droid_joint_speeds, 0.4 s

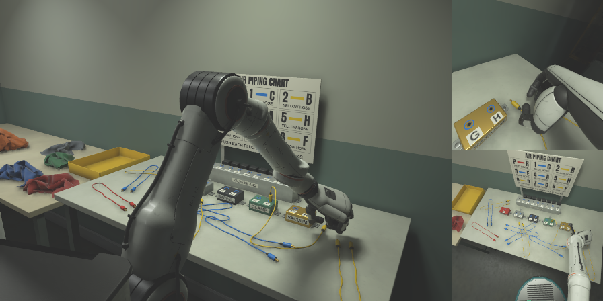R joints 24 25 105 -73 29 115, 671 -341 43, 39 1 -92, 10 -99 3, 9, tips 24 45 154, 25 89 156, 9 62 106, -14 57 94, -30 55 85. Torso joints 471. Base. Camera -350 -231 596, 93 21 -30, 23 -97 1

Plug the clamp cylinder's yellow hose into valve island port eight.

[-0.02, -0.03, 0.19, -0.55, -0.05, 0.98, 0.93, 0.000, 0.000, 0.000, 0.000, 0.000, 0.000, 0.000, 0.000, 0.000, 0.000, 0.000, 0.000, 0.000, 0.000, 0.000, 0.000, 0.000, 0.000, 0.000]
